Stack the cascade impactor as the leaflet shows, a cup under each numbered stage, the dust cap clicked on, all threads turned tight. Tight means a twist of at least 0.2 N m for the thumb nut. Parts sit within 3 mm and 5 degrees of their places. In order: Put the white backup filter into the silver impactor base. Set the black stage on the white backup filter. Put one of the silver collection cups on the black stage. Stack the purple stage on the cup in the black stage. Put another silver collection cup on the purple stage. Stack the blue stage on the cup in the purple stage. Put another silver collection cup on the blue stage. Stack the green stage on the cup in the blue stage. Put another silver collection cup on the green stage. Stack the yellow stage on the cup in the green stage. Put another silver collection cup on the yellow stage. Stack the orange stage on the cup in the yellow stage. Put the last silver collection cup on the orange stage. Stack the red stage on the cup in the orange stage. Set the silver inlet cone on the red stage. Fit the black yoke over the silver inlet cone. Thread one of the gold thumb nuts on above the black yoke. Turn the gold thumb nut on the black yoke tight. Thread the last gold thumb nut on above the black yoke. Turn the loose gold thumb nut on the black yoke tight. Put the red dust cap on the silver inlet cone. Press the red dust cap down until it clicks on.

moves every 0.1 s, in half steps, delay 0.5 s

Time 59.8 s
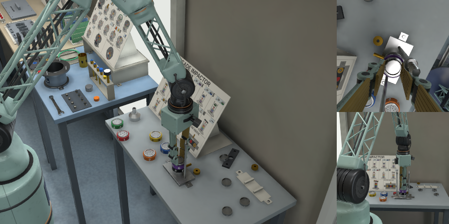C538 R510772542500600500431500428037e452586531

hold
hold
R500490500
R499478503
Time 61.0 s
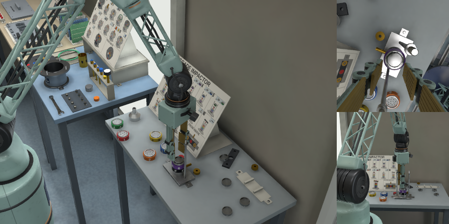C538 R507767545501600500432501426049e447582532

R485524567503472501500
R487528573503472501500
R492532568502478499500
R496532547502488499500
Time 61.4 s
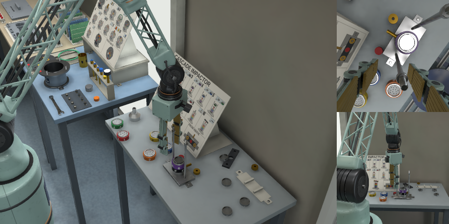C538 R500770558500600499447499415070e445583542

R499524523
hold
hold
hold
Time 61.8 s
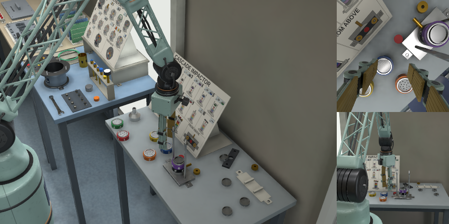C538 R498775571500600499463499407070e447586550

hold
R498512501
R498524501500498500500
R498534501
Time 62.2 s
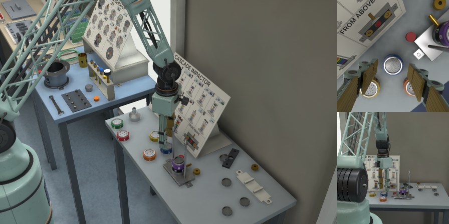C538 R498779576500600499466499406070e449589555

R498534501
R500528500
R500518500
R500508500
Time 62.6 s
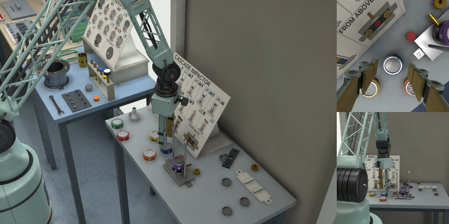C538 R497781576500600500466500406070e450590555

hold
hold
R500498500500500500480
hold
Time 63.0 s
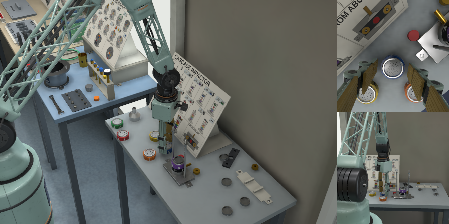C538 R497787576500600500466500406070e454594557

hold
hold
hold
hold
R500500500500500500494
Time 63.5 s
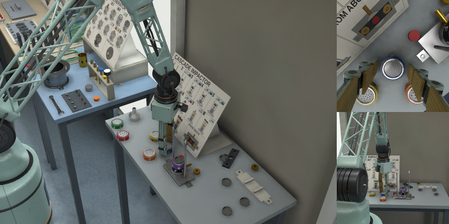C538 R497788576500600500466500406067e455595558

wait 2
R502484499
R508466498
R529446491500504500500
R554438485500510500500
R574438475501520502500
R582448466500526500500
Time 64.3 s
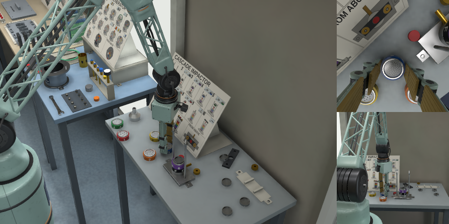C538 R497788576500600500466500406055e455595558

R582458453500530500500
R573466439499532498500
R553474427499530496500
R526480423499526496500
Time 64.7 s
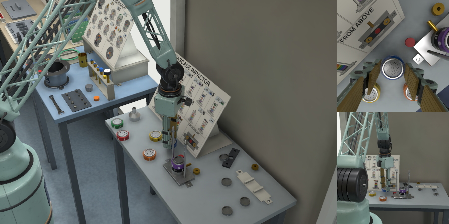C538 R503778575500600500463500407055e450590553

R493484425497522497500
R465490429497518499500
R450498440
R447504452
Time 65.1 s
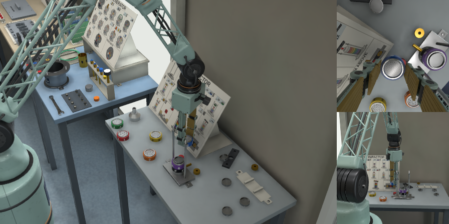C538 R519768565499600501445500417055e453589544

R458514467
R471520480
R485514492
hold
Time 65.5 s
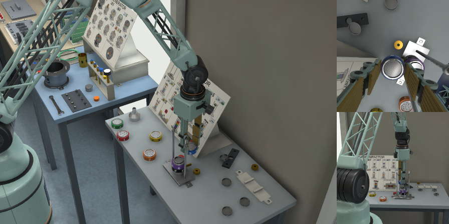C538 R519765550500600501432501427055e451585534

hold
R500500500
R499502498
R500506500
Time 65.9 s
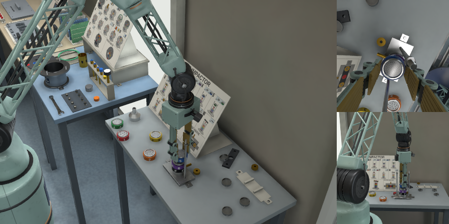C538 R510768542500600501431501428055e448583530

R500512500
R498514501
R500512500
R500510500
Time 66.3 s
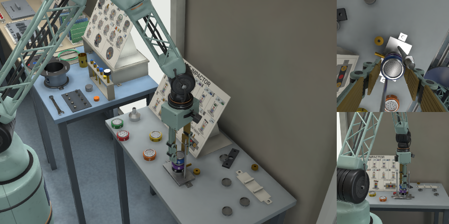C538 R510768542500600500431500428055e449583530

R500508500
R500506500
hold
hold
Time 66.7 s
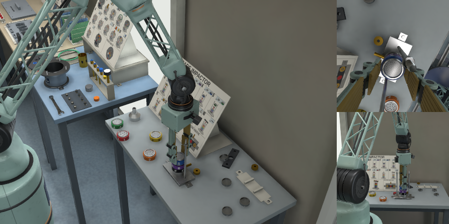C538 R510770542500600500431500428055e450584531

R500500500
hold
hold
hold
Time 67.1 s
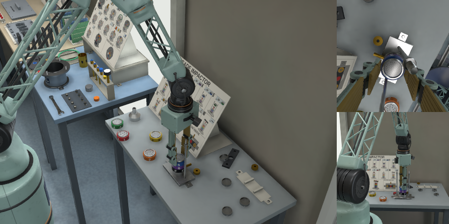C538 R510771542500600500431500428054e451585531

R500500500500500500512
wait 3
R500494500
R500482500
R503468497
R510462491
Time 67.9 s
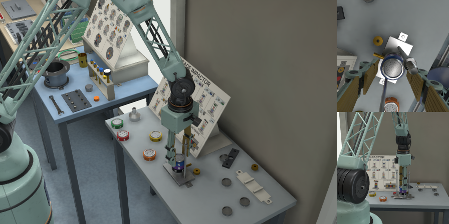C538 R510771542500600500431500428067e451585531

R521466481
R534480468
R542496462500502500483
R545508457
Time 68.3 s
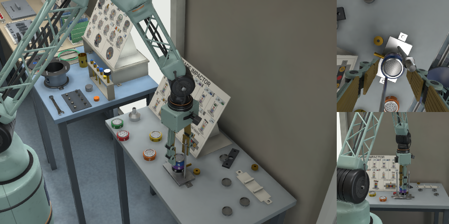C538 R510768541500600500431500428067e449583530

R546512460
R549518470
R557524480
R565524488
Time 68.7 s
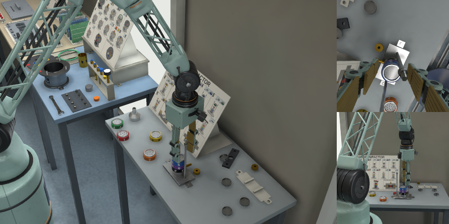C538 R515763537500600500431500428067e447581527

R575526493
R589530497
R594534500
R592536500
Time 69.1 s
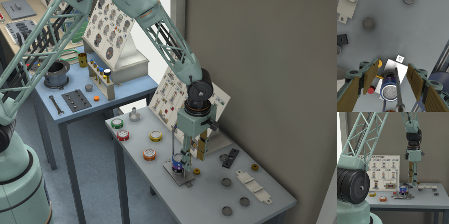C538 R527766529499600501430500428067e456588522

R576536503
R549534503
R526528504
R509512503
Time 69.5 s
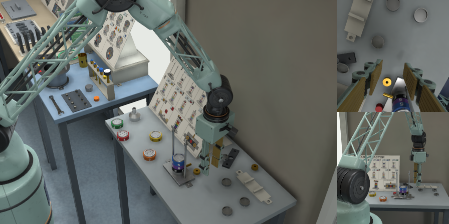C538 R542771528499600500431499428050e465596522

R503502501
hold
hold
R500514500
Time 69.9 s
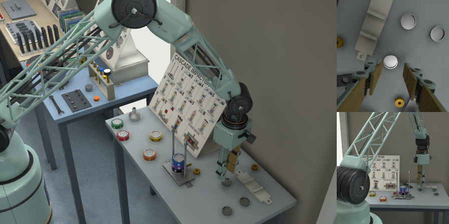C538 R556779528498600500431499428050e477609522

R501526502
R501536502
R499536503
R500528500
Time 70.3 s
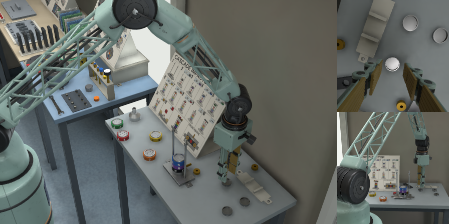C538 R556780528500600500431500428050e477608522

R500520500
R500508500
hold
R500500500
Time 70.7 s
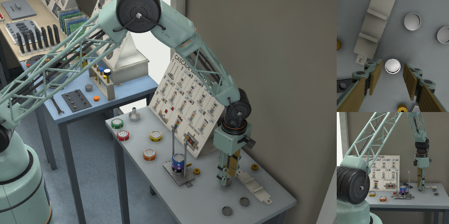C538 R556786528500600500430500428050e480612523

R500500500500498500484
hold
R500500500500500500500
hold
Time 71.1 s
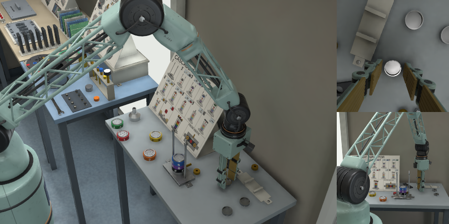C538 R557789528500600500430500428050e481614523

hold
hold
hold
R500500500500500500496
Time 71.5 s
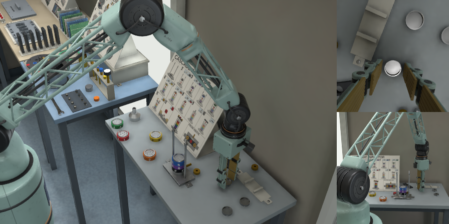C538 R557789528500600500431500428046e481614523

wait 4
R498484501
R493466504
R477448520
R459440536
R440436550
R429438560
R425446568
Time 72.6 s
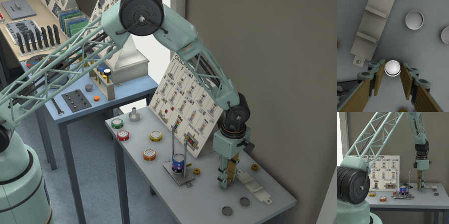C538 R556787529500600500431500428037e479611523

R422450566
R416456553
R411462536
R413472510
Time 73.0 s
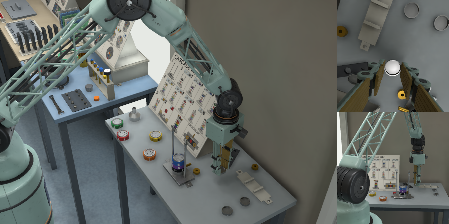C538 R547774537502600500431501428037e467598528

R421484487
R434494468
R448504460
R465514463
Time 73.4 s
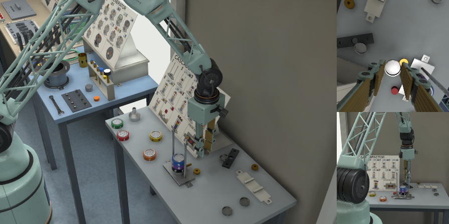C538 R532765548502600499431501428037e456590534

R479522473
R489516487
hold
hold
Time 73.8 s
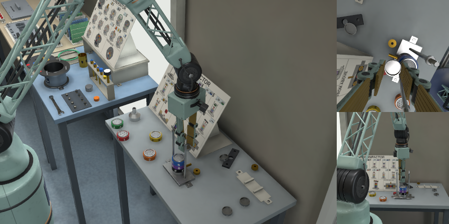C538 R515761547502600500431502428037e446581533

hold
R500508500
R500512500
R500514500
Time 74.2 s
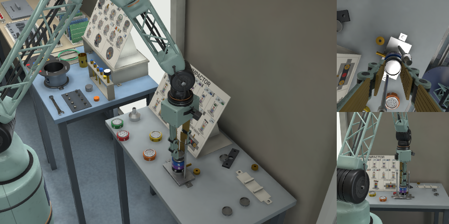C538 R510764541500600500431500428037e446581530

R500510500
R500510500
R500508500
hold
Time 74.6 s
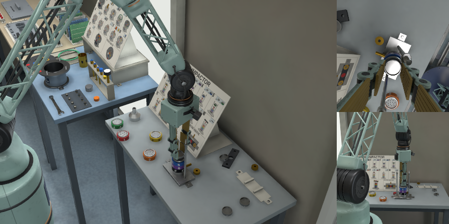C538 R510765542500600500431500428037e446581530

hold
R500502500500500500512
hold
hold
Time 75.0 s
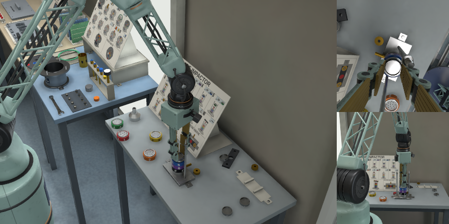C538 R510768542500600500431500428037e449583530

hold
R500500500
R498488501
R497474503
R485468513
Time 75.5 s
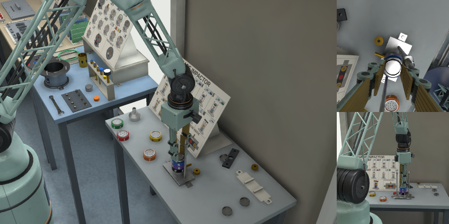C538 R510768542500600500431500428048e449583530

R472474525500500500521
R461486537
R459494542
R457502543
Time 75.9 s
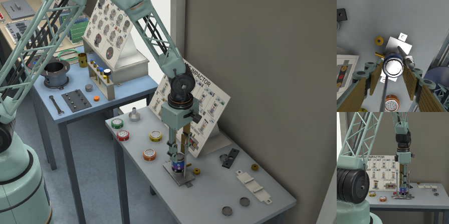C538 R510766542500600500431500428049e447582530

R456504541
R455506543
R454508546
R447510552
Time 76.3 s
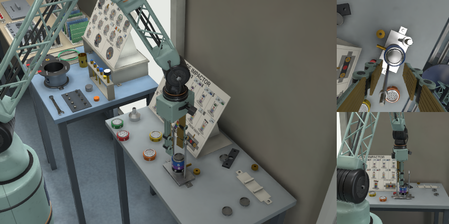C538 R505762546501600500431500428049e441578533

R438512557
R432514565
R427516573
R426518580
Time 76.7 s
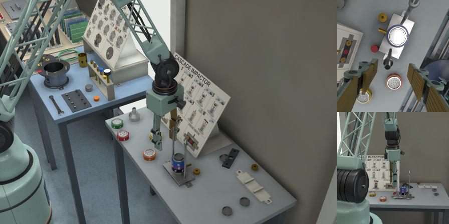C538 R496762555501600499431500428070e437576538

R431522582
R431524582
R431522582
R429518581
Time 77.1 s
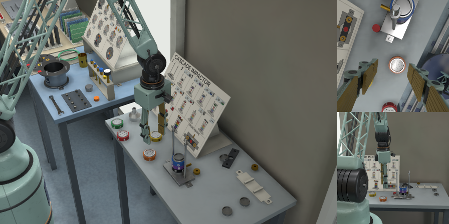C538 R483765568501600499431500428070e432576547

R427518582
R426518580
R428518579
R435520573
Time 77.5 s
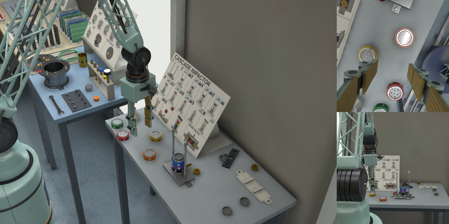C538 R469769585501600499431500428070e427577560

R443522564
R458522547
R474522529
R489514512
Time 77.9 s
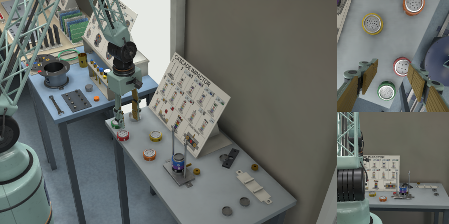C538 R454773602502600498431500428070e420579574

hold
R500498500
hold
hold
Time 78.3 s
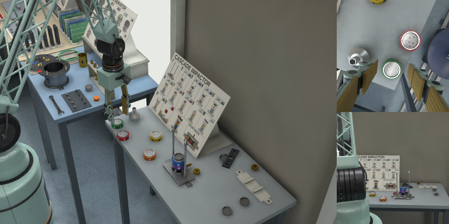C538 R441778616501600499431500428070e415583587

hold
R501512502
R499524503
R499534503
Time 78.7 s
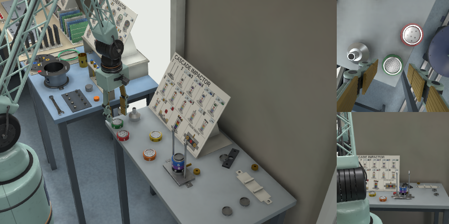C538 R440779616500600500431500428070e415583587

R497534499
R500528500
R500520500
hold
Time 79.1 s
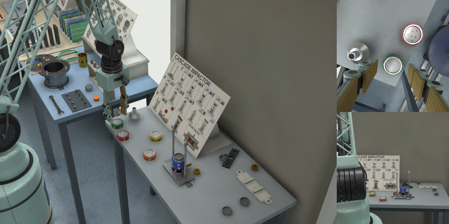C538 R440781617500600500431500428070e417585589

hold
hold
R500500500500500500481
hold
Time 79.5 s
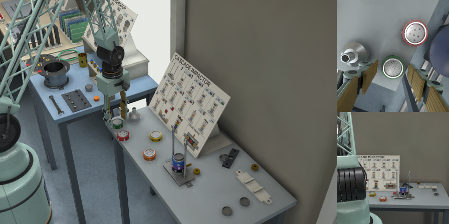C538 R440787617500600500431500428070e420588593

hold
hold
hold
hold
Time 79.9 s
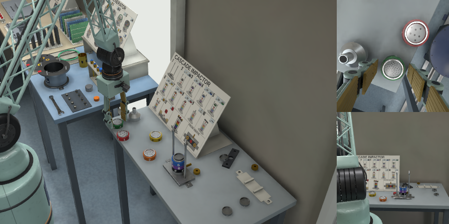C538 R440788617500600500431500428070e420589593

R500500500500500500494
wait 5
R502484499
R508466498
R527448487
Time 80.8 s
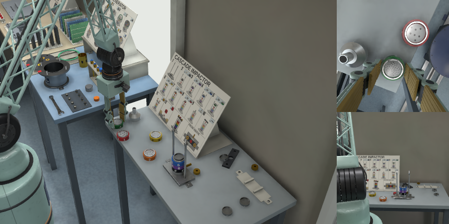C538 R440788617500600500431500428055e420589593

R549442476
R573444465
R587450458
R596460453
R598464451
R599470448
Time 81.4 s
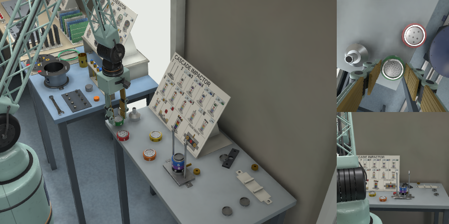C538 R444780615500600500431501428055e418583584

R601474447
R600476446
R598478444
R599480442
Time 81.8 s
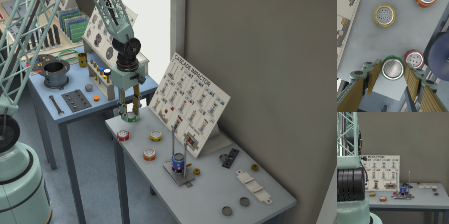C538 R462770606498600501431500428055e424579570

R599482442
R597484440
R595486437
R594490431
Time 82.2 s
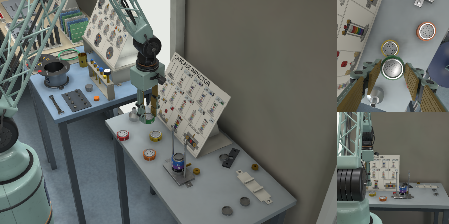C538 R482764595498600501431500428055e432579560

R588492426
R578496421
R564500417
R536508415
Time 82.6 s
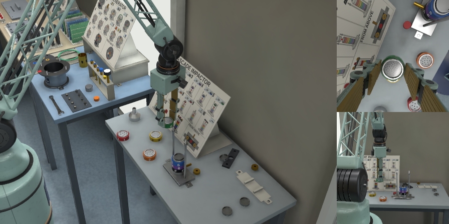C538 R500760584498600501431500428055e438581553

R509512415
R478514423
R458512432
R447508445
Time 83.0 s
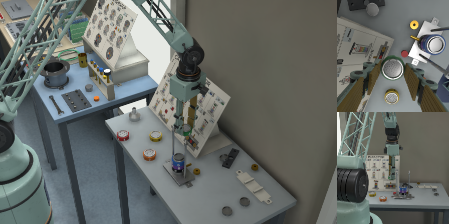C538 R518758569499600501431500428055e446584544

R448504455
R459512471
R476518484
R490514495
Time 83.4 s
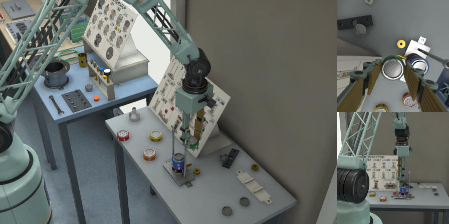C538 R521760552500600502431501428055e449584534

hold
hold
hold
R500508500
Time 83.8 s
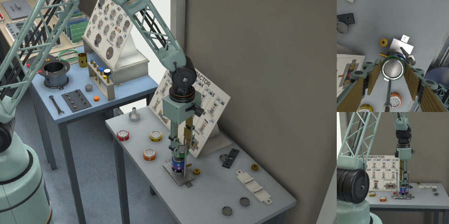C538 R511761542501600501431502428055e444580529

R500514500
R500516500
R500510500
R500508500
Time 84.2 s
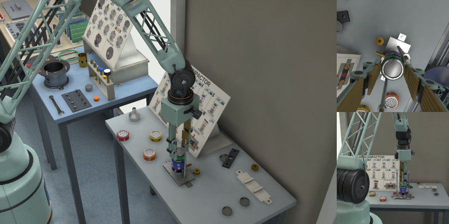C538 R510763541500600500431500428055e445580530

R500508500
R500506500
hold
hold
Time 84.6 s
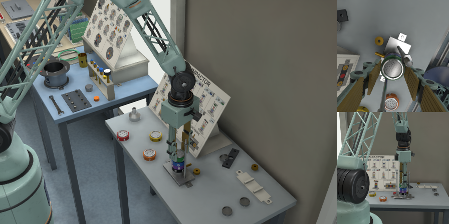C538 R510766541500600500431500428055e447582530

R500500500
hold
hold
hold
R500500500500500500512
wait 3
